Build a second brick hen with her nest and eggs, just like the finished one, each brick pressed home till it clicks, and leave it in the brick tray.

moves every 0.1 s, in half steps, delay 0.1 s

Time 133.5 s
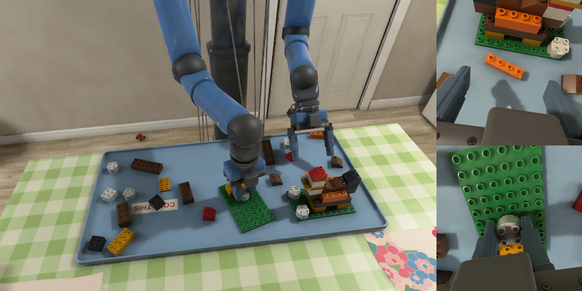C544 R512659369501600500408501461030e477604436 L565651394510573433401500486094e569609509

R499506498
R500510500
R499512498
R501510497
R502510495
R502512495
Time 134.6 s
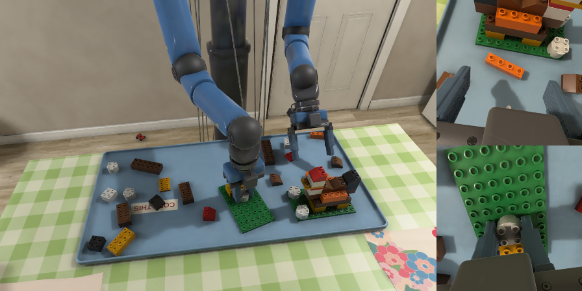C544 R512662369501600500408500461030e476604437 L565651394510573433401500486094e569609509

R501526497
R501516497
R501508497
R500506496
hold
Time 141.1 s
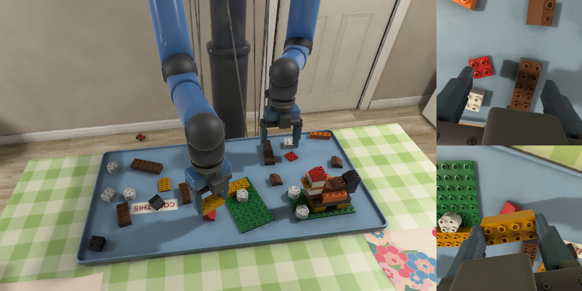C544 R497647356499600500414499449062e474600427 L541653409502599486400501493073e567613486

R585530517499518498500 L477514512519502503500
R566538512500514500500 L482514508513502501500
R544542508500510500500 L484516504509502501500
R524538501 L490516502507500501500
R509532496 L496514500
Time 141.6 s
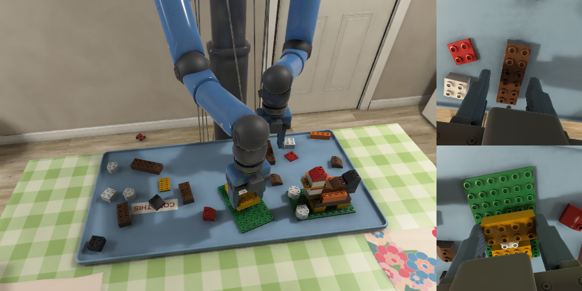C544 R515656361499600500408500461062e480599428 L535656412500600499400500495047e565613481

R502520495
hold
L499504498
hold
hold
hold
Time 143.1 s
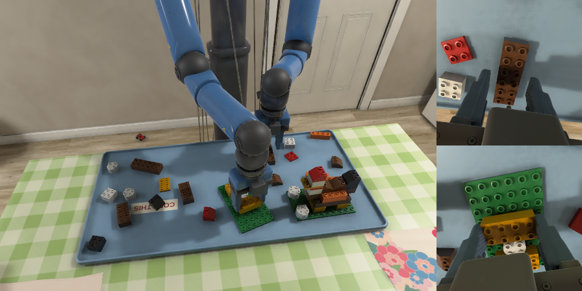C544 R515658362500600500408500461062e480600429 L535658412500600500400500495047e566613481

R500512496 L499518498
R502512495 L499520498
R503512492 L499520498
R501514493 L498520496
R498516496 L500518496
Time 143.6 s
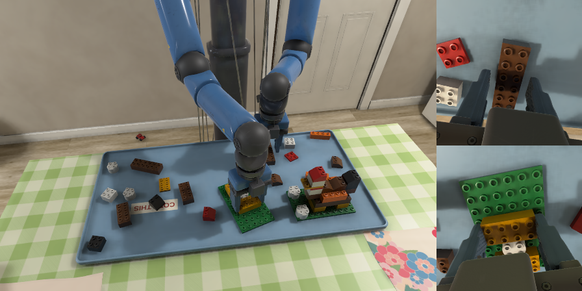C544 R515660362500600500408500461062e480600429 L535662413500600500400500495047e566613482

R499528498 L500514496
R501540497 L498512496
R501540497
R501534497
R499520498
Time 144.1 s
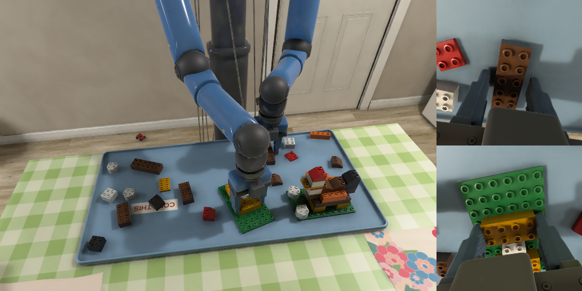C544 R515661362500600499408500461062e480599429 L534664413500600499400500495047e566613482

R499508498
R501504497 L501504493
R501504497
hold
hold
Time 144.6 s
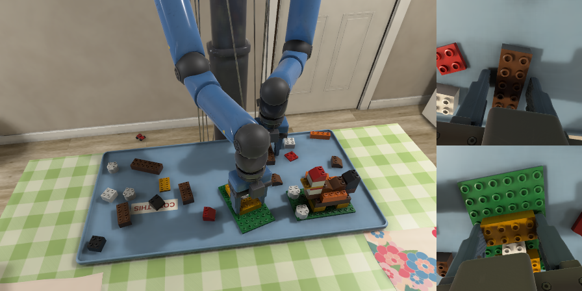C544 R515661362500600500408500461062e480600430 L535664412500600500400500495047e566614482

hold
hold
R503506492
R503506492
hold
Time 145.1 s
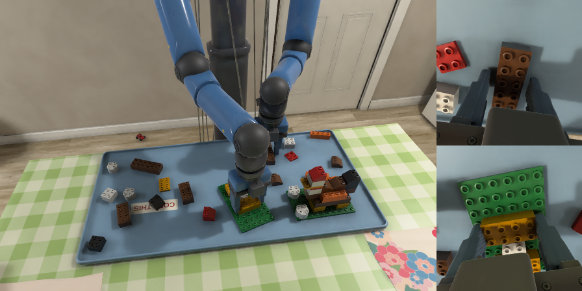C544 R515661362500600500408500461062e480600429 L535664413500600500400500495047e566613482

hold
R500506496502500499512 L499504498502500499460
L501504497502500499460
L500504496500502500460
hold
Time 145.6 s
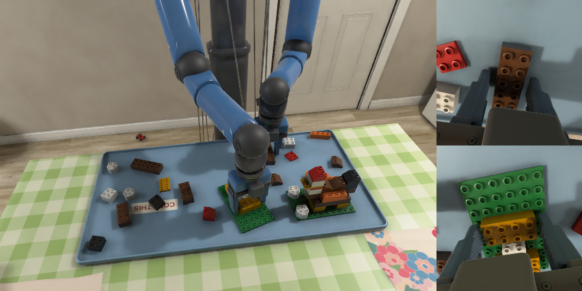C544 R515661362500600500408500461074e480600429 L535664413500600500400500496047e566613482

hold
L499504498500498500464
hold
hold
R502502495
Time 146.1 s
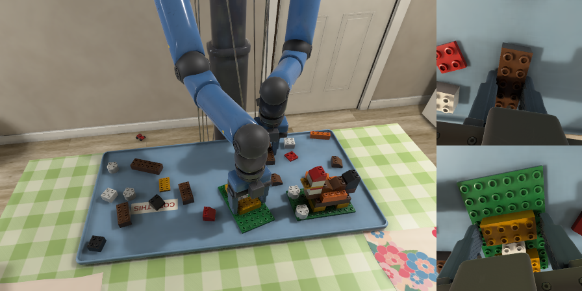C544 R515661362500600500408500461074e480600429 L535664413500600500400500495030e566613482

R500488496 L500494496
R492476501500502500500 L500484494
R461478516500510500500 L494476485500498500500
R429486533500518500500 L487472473500494500500
R408494544500524500500 L476472453500490500500
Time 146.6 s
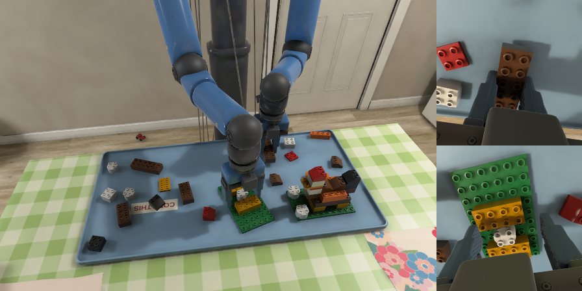C544 R507655366500600500405500468074e475604435 L533658410500600500400500493030e564613478

R397498549501528502500 L470478439502486499500
R394502552503528501500 L467484429502484499500
R394506552503528501520 L466488423500482500500
R394508552501528502500 L466494423498482501500
R394508552501528502500 L467498425498482501500
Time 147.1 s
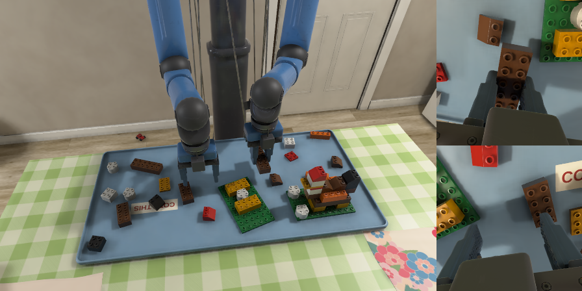C544 R477654381500600500400500494074e462612454 L525653391500600501403500478030e556610459

R395510554500528500500 L469500431500484500500
R395510554500528500500 L471502436500486500500
R401512549501526502500 L474504443500488500500
R410512544501524502500 L477506449500488500500
R426512535501520502500 L482508457498490501500
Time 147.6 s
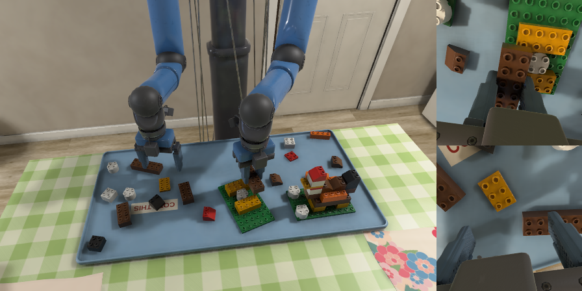C544 R449656395501600499402501520094e458613470 L517652375500600501407501464030e549603443

R442512528503516501500 L486510467498494501500
R460512519503510501500 L494514481
R475512513501506502500 L498516490500498500500
R487510505 L498512494
hold
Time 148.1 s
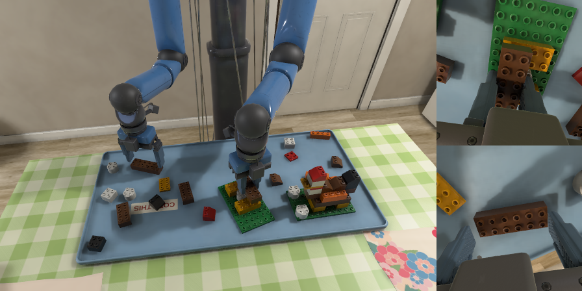C544 R439657401500600500404500528094e459613473 L515655371500600500408500461030e548601440

hold
R500504496
hold
hold
R499502498
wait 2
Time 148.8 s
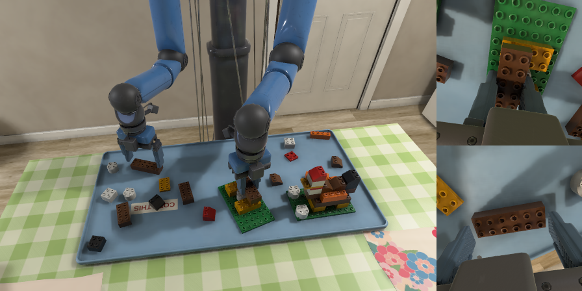C544 R439657401500600500404500528094e459613473 L515655371500600500408500461030e548601440

R499504498
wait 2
R500508496 L498508496
R500510496500502500500 L499510498
R501512497 L501510497
R501512497 L500510496
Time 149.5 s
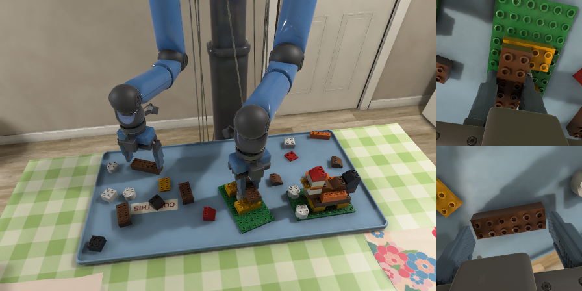C544 R439659401500600500404500529094e459613473 L515656371500600500408500461030e548601440

R501510497 L500512494
R499510498 L501512493
L500514494
R500508496 L496518495
L497532497
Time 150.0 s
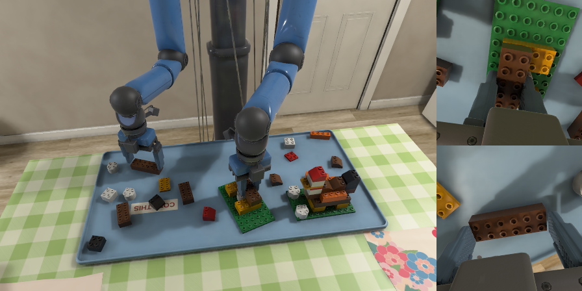C544 R439660401500600500404500529094e459613474 L516657371500600500408500461030e548601440

L499546498
L501546497
L501538497
L501524497
L499510498
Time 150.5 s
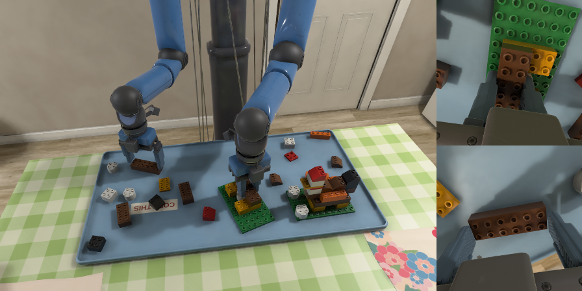C544 R439660401500600500404500529094e459613474 L516658371500600499408500461030e548601440

L498506496
hold
hold
R500504500 L500504500
hold
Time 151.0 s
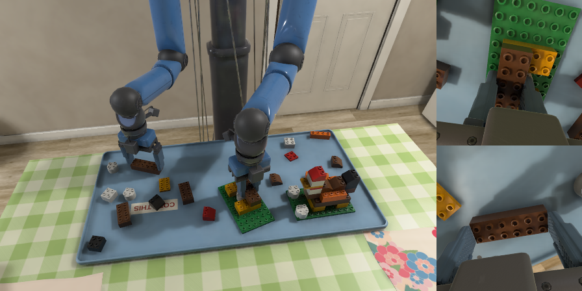C544 R439660401500600500404500529094e459613474 L515657371500600500408500461030e548601440

L500506494
R500504496500500500460 L500506494501500502512
R500504496500500500460
R499504498500500500460 L498506496502500499500
hold
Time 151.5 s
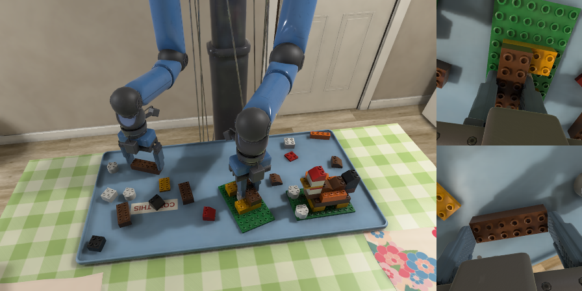C544 R439660401500600500404500529089e459613474 L516657371500600500408500461030e548601440

R501504497500500500490
R501504497500500500490
R501504497500500500490 L500504494
R504494494500502500500 L500494494
R513482490502504499500 L498480496
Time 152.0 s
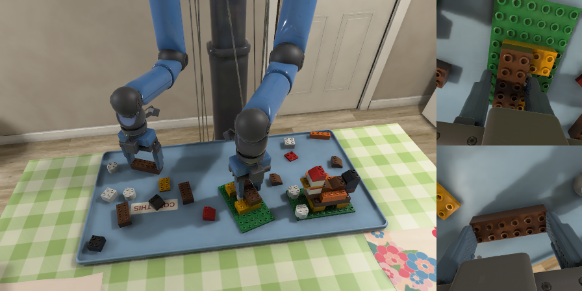C544 R439659401500600499405500530089e459613474 L516657371500600501408500461042e548601440

R535476479502512499500 L508468508500504500500
R558476467500522500500 L521464524500508500500
R578478459500530500500 L539474547500512500500
R591480454500534500500 L553488567500516500500
R597484451500534500500 L562500576502520499500
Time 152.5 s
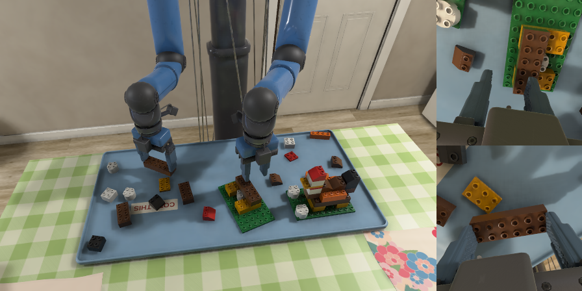C544 R457652392499600500414499550089e459613466 L523648381500600500405500470042e553607450

R598488449499536498500 L563508580502520499504
R596492450501536497500 L561514581502520499500
R596494450501536497500 L561516579502520499500
R597496447499536498500 L560518577500520500500
R596498450499536498500 L559522575500520500500
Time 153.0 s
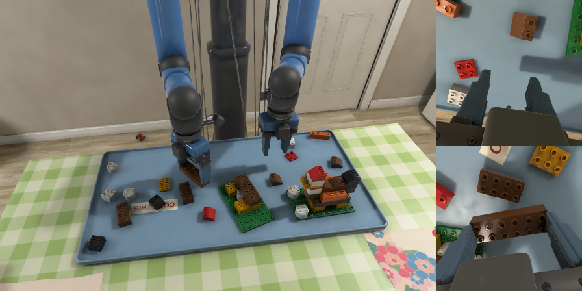C544 R484648379500600500436500577089e465611450 L540650404499600500401499489046e564613474

R590500452499534498500 L554524568502518499500
R583504455500532500500 L547522556501514497500
R569508463500526500500 L536522546499512498500
R554512469499520498500 L528522536500510500500
R534518477499514498500 L518520523502506499500
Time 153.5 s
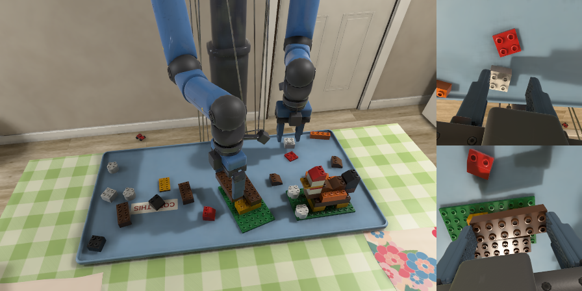C544 R505649369500600500459500591089e474605437 L552655420499600500400499503046e568613493

R516522487 L512518512
R506518493500502500500 L506514504
R502510495 L500508500500502500500
L499504498
hold
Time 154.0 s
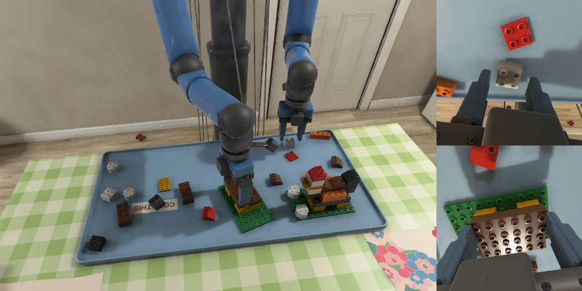C544 R507651368500600500462500592089e475604436 L554657422500600500400500504046e568612496

hold
R505506496
R508506494
R506508493
R504510494
R502510495
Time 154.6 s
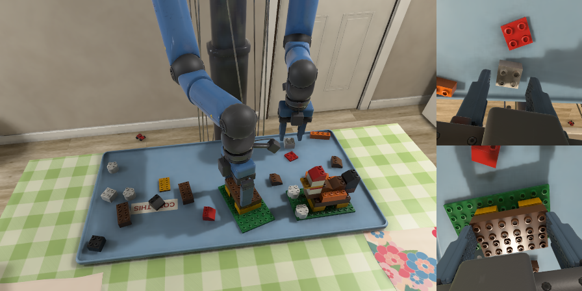C544 R508652368500600500462500592089e475604436 L554657422500600500400500504046e568612496

R500512496
R498512496
R500514500
R501528497
R501542497
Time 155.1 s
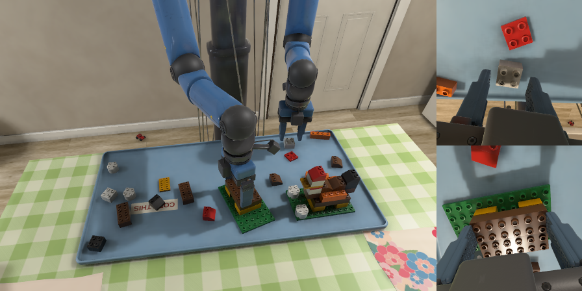C544 R508653368500600500462500592089e475604436 L554657423500600500400500504046e568612496

R501544497
hold
R501526497
R501508497
R501504497
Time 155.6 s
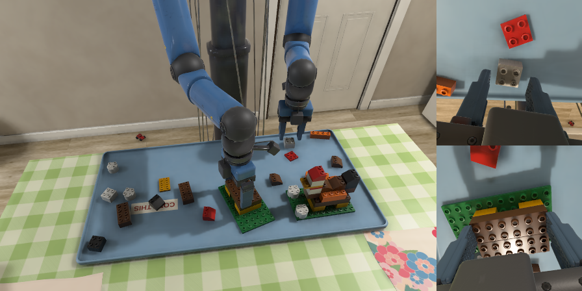C544 R508654368500600500462500592089e475604436 L554658423500600500400500504046e568612496

hold
hold
hold
hold
hold
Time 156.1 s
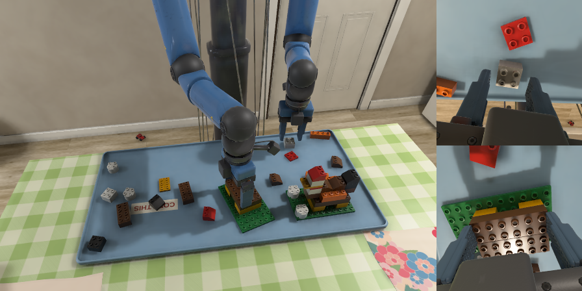C544 R508654368500600500462500592089e475604436 L554657423500600500400500504046e568612496

hold
R501504493
hold
hold
R502506495500500500510
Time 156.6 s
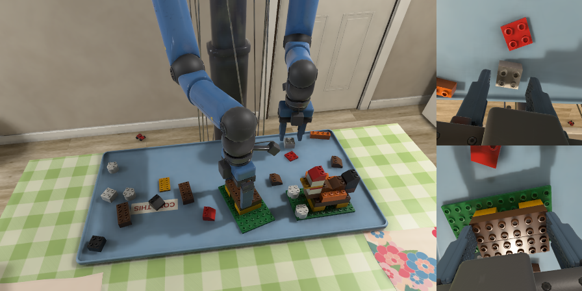C544 R508654368500600500462500592089e475604436 L554657422500600500400500504046e568612496

hold
hold
hold
hold
R501504497
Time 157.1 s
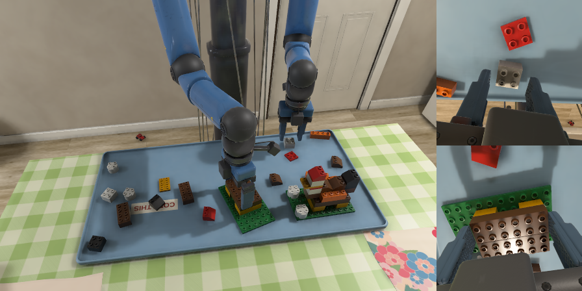C544 R508654368500600500462500592094e475604436 L554657422500600500400500504046e568612496

hold
R497496497
R490484498
R468484502500502500500
R440492507500504500485
R418502512500506500500
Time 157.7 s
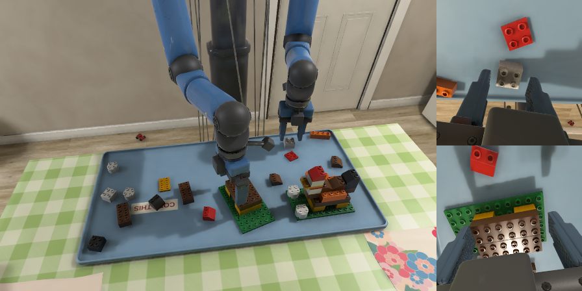C544 R501650369500600500463500593094e472606438 L554657422500600500400500504046e568612496

R404512514502508499500
R406520513500508500500
R417522513501506502500
R435524510501504502500
R452526505501504502500
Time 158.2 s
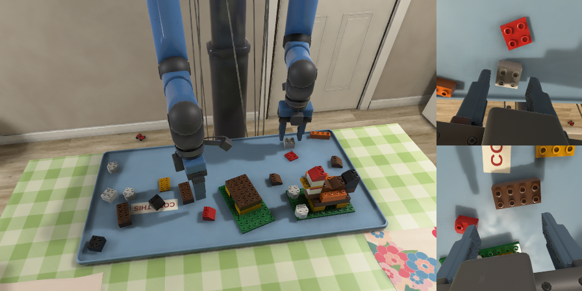C544 R477654373501600500469500595079e463610447 L554657422500600500400500504046e568612496

R468526502
R480522499
R490516498500502500500
R498508496
hold
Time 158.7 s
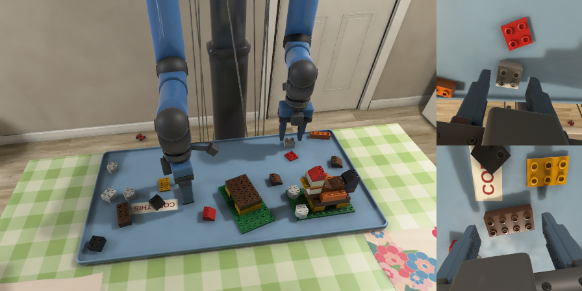C544 R472657374500600500471500596079e462610449 L554657422500600500400500504046e568612496

hold
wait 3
R499504498
hold
hold
R501518497
